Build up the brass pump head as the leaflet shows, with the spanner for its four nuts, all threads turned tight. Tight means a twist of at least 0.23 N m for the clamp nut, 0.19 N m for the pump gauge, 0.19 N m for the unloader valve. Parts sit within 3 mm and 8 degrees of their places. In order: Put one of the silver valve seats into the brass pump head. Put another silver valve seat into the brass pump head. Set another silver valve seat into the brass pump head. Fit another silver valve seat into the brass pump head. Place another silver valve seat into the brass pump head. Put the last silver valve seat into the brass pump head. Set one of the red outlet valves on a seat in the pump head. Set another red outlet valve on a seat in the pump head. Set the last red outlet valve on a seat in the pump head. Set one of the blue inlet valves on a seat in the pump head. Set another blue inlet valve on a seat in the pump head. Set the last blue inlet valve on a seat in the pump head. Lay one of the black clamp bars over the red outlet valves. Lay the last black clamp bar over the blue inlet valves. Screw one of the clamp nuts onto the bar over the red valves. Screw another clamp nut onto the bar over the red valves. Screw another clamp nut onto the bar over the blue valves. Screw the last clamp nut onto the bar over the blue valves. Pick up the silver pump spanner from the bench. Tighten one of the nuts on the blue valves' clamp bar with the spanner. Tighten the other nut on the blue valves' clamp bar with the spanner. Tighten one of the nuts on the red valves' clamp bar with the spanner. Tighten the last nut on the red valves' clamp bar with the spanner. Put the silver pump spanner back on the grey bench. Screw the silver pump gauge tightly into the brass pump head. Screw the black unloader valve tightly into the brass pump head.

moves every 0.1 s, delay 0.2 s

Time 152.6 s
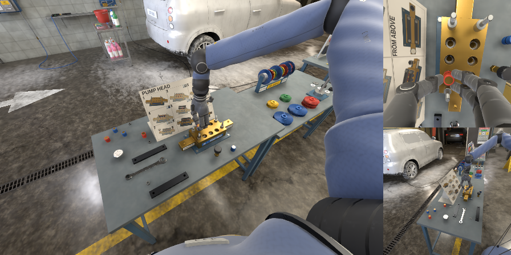C547 R511649398500600500552500414014t500482676i515519678m485518677e605517374 E485546

hold
hold
R499499499
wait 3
R500500499
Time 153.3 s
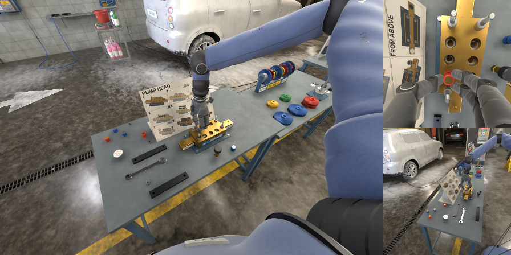C547 R510650398500600500552500414014t500482676i515519678m485518678e605517374 E485546

R500502499
R499503499
R499502499
R499502499
R499502499
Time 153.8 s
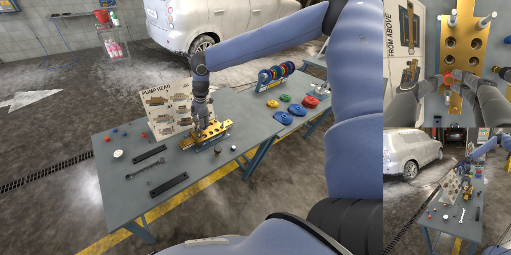C547 R510651398500600500552500414014t500482676i515519678m485518677e605518374 E485546

R499501499
R499500499t500509497i500491497m500493498
Rt500503499i500497499m500498499
Rt500499500i500501500m500501500
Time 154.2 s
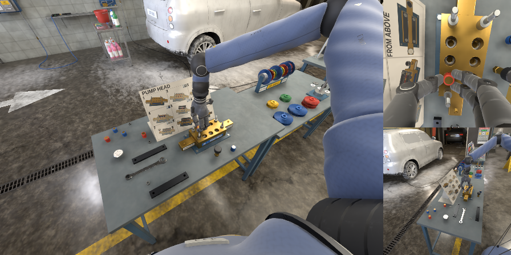C547 R510652398500600500552500414014t500482676i515518678m485518677e605519375 E485546

Rt500498500i500502500m500502500
Rt500497500i500503500m500503500
Rt500496500i500504500m500504500
Ri500504500m500504500
hold
